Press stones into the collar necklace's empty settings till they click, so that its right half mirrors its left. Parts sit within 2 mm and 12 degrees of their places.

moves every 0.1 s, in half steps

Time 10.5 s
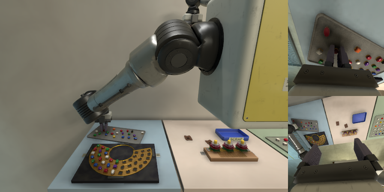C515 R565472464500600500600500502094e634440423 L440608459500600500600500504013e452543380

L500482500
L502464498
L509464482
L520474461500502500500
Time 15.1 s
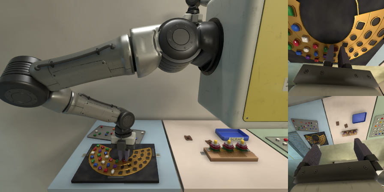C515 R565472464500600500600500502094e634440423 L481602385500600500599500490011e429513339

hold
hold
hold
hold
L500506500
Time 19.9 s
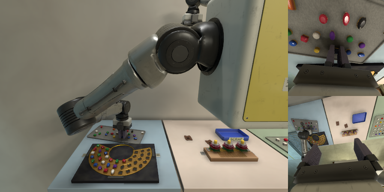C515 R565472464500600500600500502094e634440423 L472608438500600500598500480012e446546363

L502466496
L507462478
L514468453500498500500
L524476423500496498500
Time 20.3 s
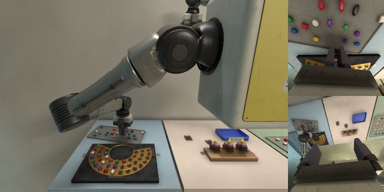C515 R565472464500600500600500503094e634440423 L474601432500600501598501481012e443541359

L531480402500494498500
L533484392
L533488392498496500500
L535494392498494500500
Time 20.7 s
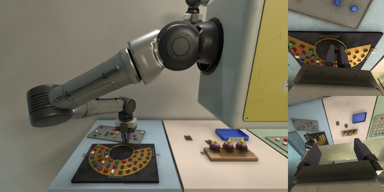C515 R565472464500600500600500503094e634440423 L481598409500600500599500484012e435531346

L535496392500494500500
L535500392500496500500
L533502394500496498500
L531506402498494498500
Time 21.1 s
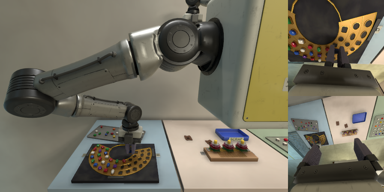C515 R565472464500600500600500502094e634440423 L489598386500600501599500488012e431520339

L528510413498494500500
L523516433
L514518455500498500500
L507520480
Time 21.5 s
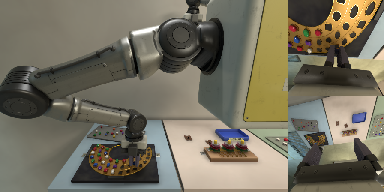C515 R565472464500600500600500502094e634440423 L493601374500600500600500491012e431518335

L502520494
L500512500
hold
hold
hold
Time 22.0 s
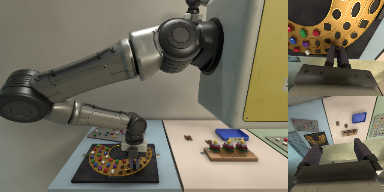C515 R565472464500600500600500502094e634440423 L493603373500600500600500491012e431520334

hold
L500506500
L500510500
L500512500
L500508500500500500510
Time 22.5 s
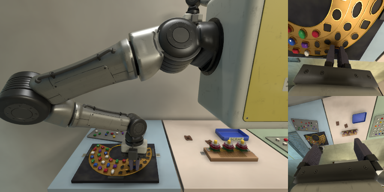C515 R565472464500600500600500503094e634440423 L493605373500600500600500491012e432522333

L500504500500500500504
hold
hold
hold
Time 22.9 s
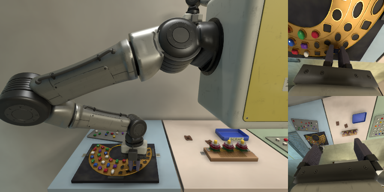C515 R565472464500600500600500503094e634440423 L493605373500600500600500491016e432522333

hold
hold
L500490500
L500482500500500500483
L500484500
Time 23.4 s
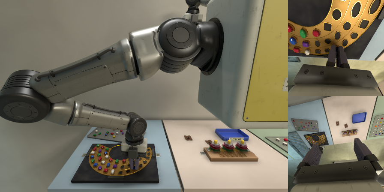C515 R565472464500600500600500502094e634440423 L493603373500600500600500491003e432521333

hold
hold
L500502500
L500508502
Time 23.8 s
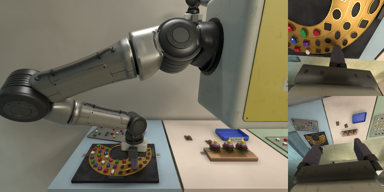C515 R565472464500600500600500502094e634440423 L493603373500600500600500491000e431520334

L500514500
L500518500
L500522500
L500528500
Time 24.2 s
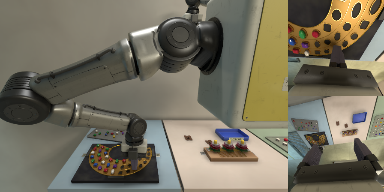C515 R564472464500600500600500503094e634440423 L493604374500600500600500491000e432522333

L500530500
hold
hold
L500502500
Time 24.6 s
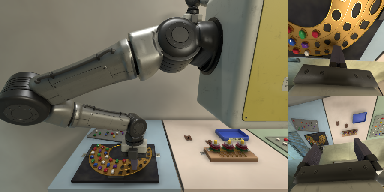C515 R564472464500600500600500502094e634440423 L493604373500600500600500491000e432522333

L498478502500500500521
L487468517
L470474538500502500500
L457486560500506500500
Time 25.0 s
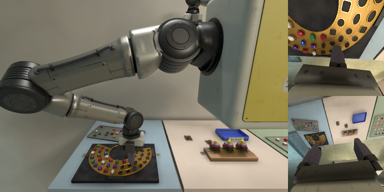C515 R565472464500600500600500503094e634440423 L489599379500600500599500489000e430516336

L448492575500506500500
L440496583500506500500
L438498585500506500500
L440498585502506500500
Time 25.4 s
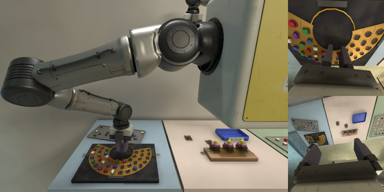C515 R565472464500600500600500502094e634440423 L476598396500600500599500485021e429514341

L440500583502506500500
L440502583500506502500
L440502583500506502500
L440502583500506500500
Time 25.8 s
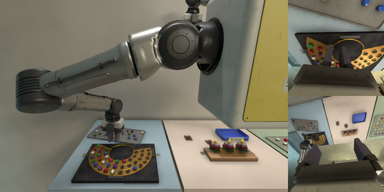C515 R565472464500600500600500502094e634440423 L463599414500600500598500480021e431521345

L438504583500506500500
L440504585
L440506585502506502500
L440508583502506502500
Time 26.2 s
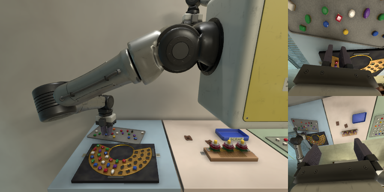C515 R565472464500600500600500502094e634440423 L450600432501600500597499476021e436530353

L440508581500506502500
L446510577500506502500
L451510568500506502500
L462512550
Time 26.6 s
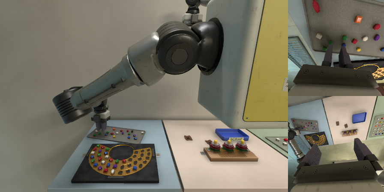C515 R565472464500600500600500502094e634440423 L439601448501600500596499472021e442537366

L476514533500502502500
L487518517
L496520504
L500514498
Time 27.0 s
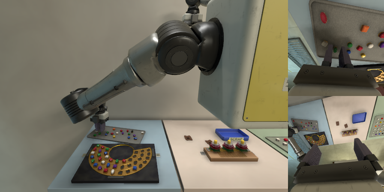C515 R565472464500600500600500503094e634440423 L436605451500600500596500472021e446539372

hold
hold
hold
L500510500500502500500
L500520500500504500500
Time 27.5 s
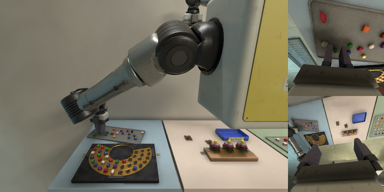C515 R565472464500600500600500502094e634440423 L436606451500600500596500471021e446540372

L500520500
L500512500
hold
hold
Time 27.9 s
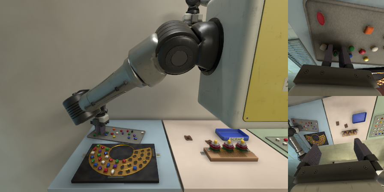C515 R565472464500600500600500502094e634440423 L436609451500600500595500470021e447541373

L500500500502500500479
hold
L500500500500500500500
hold
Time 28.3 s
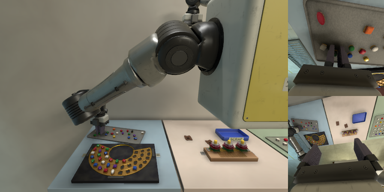C515 R565472464500600500600500502094e634440423 L436609451500600500595500470011e447541372

hold
hold
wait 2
L500482500
L502464498
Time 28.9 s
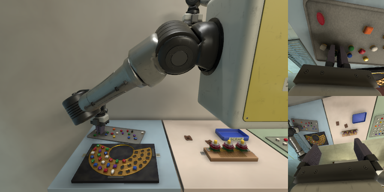C515 R565472464500600500600500502094e634440423 L437608451500600500595500470010e446541372

L511462483
L528474467500496500500
L547482446500494500500
L561484431500494498500
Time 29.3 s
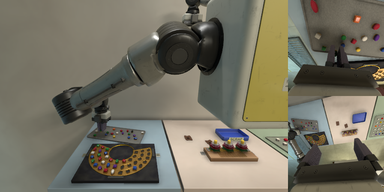C515 R565472464500600500600500503094e634440423 L442601444499600501596501472010e441537364

L566486423498494498500
L566488423498494498500
L568492423500494500500
L568494423500494500500
